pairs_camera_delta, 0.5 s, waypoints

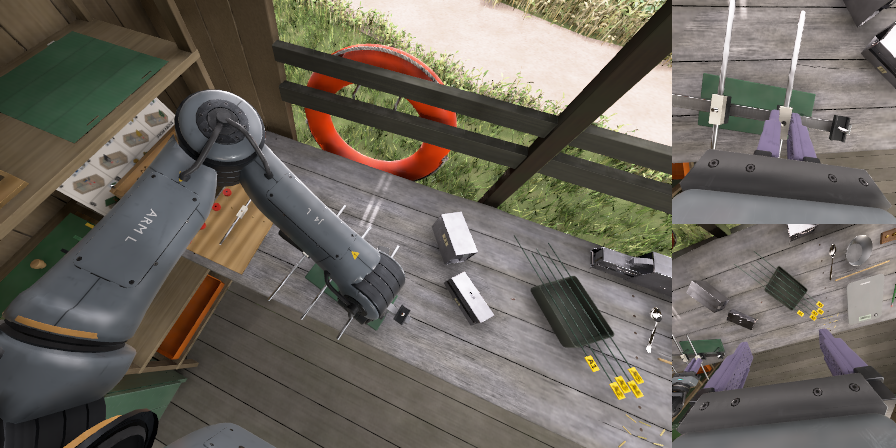R 633 71 310, 0 43 91, 87 45 -21, 94. L 88 161 655, 20 16 97, 81 53 -26, 16. Base. Camera 798, 0 -44 -90

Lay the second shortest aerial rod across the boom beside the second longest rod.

L: position x=+0 y=+4 z=+8 rotation rx=+0.0 ry=+0.0 rz=+0.0 grip=-16
